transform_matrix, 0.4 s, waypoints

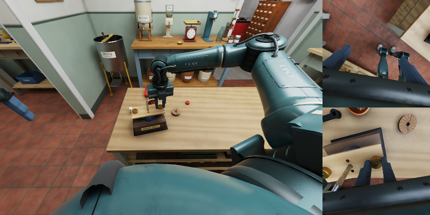R 463 -176 145, 1 0 -100, -16 -99 0, 24. L 421 292 300, 0 0 -100, 0 -100 0, 110. Base. Head -23 46. Camera 104 -31 528, 64 -27 -72, -39 -92 0
right matrix: 0.987 -0.161 0.006 0.463 -0.161 -0.987 0.001 -0.176 0.006 -0.002 -1.000 0.145; gripper: 0.024
left matrix: 1.000 0.001 0.000 0.421 0.001 -1.000 0.000 0.292 0.000 0.000 -1.000 0.300; gripper: 0.110
base: 0.000 0.000 0.000
head: -0.398 0.799

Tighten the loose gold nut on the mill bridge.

right matrix: 0.477 -0.879 0.004 0.462 -0.879 -0.477 -0.002 -0.176 0.004 -0.002 -1.000 0.145; gripper: 0.000
head: -0.397 0.798
